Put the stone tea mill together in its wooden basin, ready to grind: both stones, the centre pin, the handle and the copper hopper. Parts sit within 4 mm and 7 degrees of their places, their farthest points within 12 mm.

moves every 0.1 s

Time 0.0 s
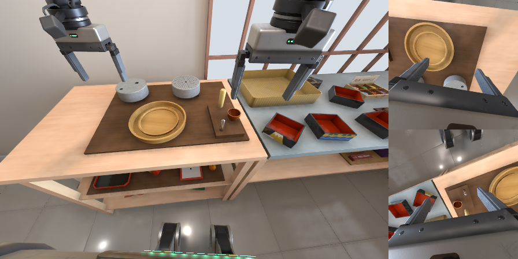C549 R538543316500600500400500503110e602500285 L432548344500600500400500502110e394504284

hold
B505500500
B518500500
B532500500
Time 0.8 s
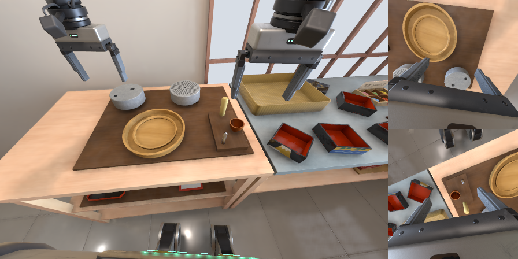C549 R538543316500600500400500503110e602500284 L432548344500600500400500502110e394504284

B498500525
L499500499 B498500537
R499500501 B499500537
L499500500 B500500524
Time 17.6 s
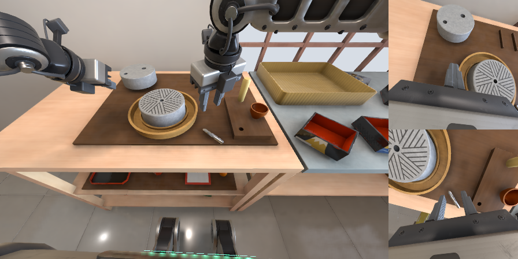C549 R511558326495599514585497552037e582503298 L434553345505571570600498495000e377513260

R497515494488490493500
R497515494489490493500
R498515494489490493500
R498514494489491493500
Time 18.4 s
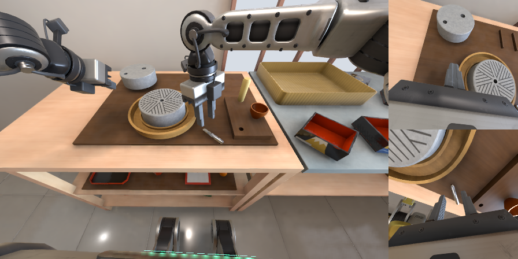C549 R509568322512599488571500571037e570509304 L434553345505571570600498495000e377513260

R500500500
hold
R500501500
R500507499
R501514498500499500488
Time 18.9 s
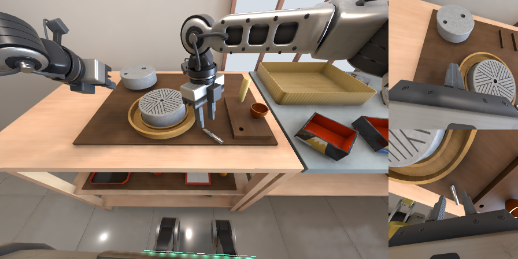C549 R509569322512599488571500571037e570509304 L434553345505571570600498495000e377513260

R502521497500498500500
R502524497500498500500
R502521498
R501516499
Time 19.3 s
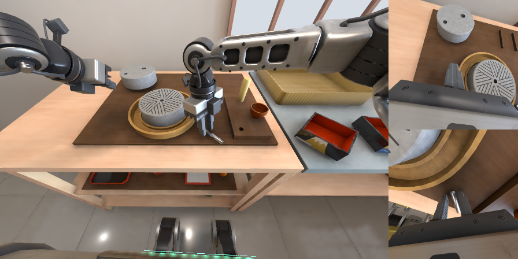C549 R510579320513598488569500572025e570514305 L434553345505571570600498495000e377513260

hold
R500502500
R500501500500500500475
hold
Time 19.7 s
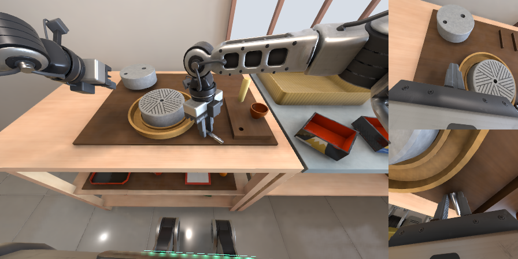C549 R510580320513598488569500572012e571515305 L434553345505571570600498495000e377513260

hold
hold
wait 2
R500489501
R500477501501500501500
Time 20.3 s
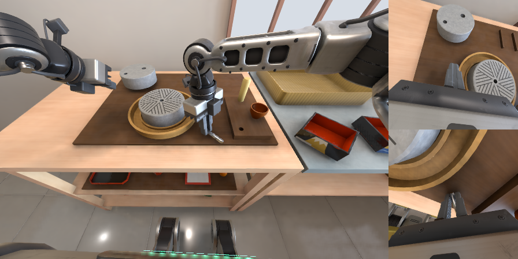C549 R510577321512599488569500572011e571514305 L434553345505572570600498495000e377513260

R499473502507503503500
R498475503513506505500
R496477505516507506500
R494477506516507507500e511480491
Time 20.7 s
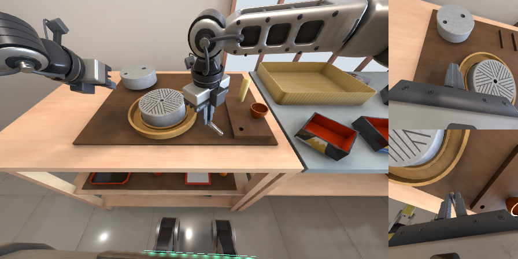C549 R509568322506600503574493567011e575507302 L434553345505571570600498495000e377513260

R492477507516507507500
R491477507517507507500
R490478507517507507500
R490478508516507507500
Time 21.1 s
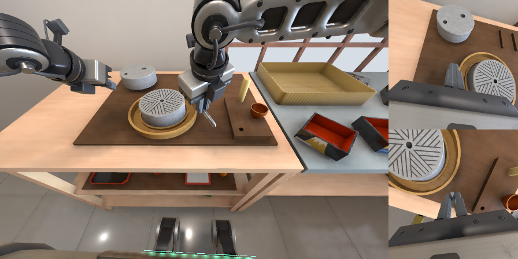C549 R505559325497596528582487556011e578500298 L434554345505571570600498495000e377513260

R489479508516507506500
R488481509517508506500
R487483509517508507500
R486485509516507507500
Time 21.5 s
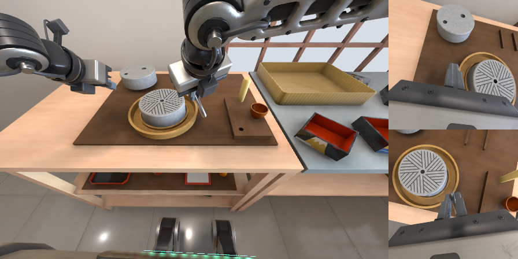C549 R500550328492586551589483543011e576495297 L434554345505571570600498495000e377513260

R484487510516507506500
R483488511517507506500
R481491511517507507500
R480492511517507507500
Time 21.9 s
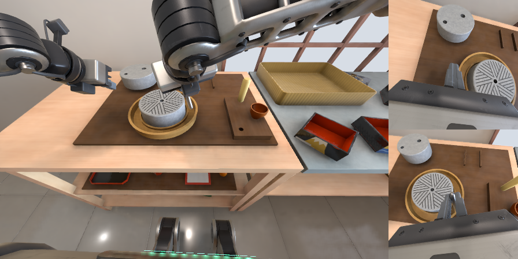C549 R491545333490568573595484527011e568492297 L434553345505571570600498495000e377513260

R480493511516507507500
R479493511516507507500e469498501
R480494511517507507500e466499500
R480494511517507506500
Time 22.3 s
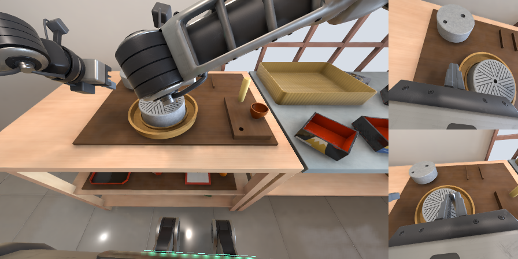C549 R483542338493547588598489514011e555491298 L434553345505572570600498495000e377513260

R480494511517507506500
R480495510516507507500
R481497509516507507500
R484500508515507506500
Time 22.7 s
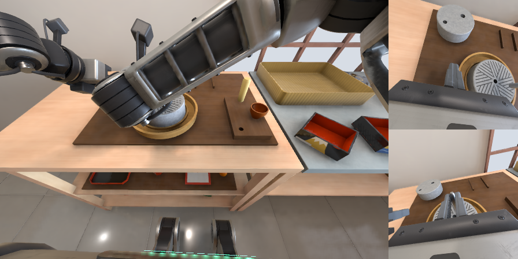C549 R474541342499524597600497501011e541494298 L434553345505571570600498495000e377513260

R489509505510504504500
R494515503505502502500
R498512501
R499505500
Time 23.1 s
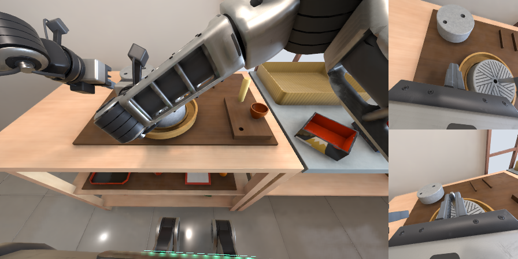C549 R472545343502517599600500498011e533500298 L434553345505572570600498495000e377513260

hold
R500500500
R500500500
R500502500499500501500
R500505500499500502500
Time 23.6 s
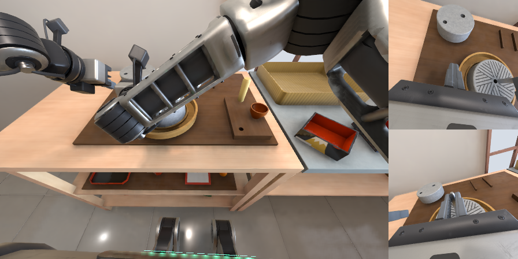C549 R472546343502518598600501498011e533500298 L434553345505571570600498495000e377513260

R500507500499500502500
R500509500
R500511500
R500513500
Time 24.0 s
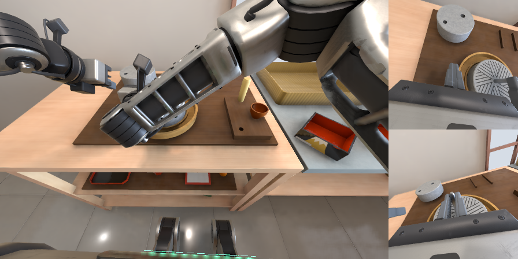C549 R472550344502518598600502498011e533502299 L434553345505571570600498495000e377513260

R500515500
R499517500
R499517500
R499517500e494507500
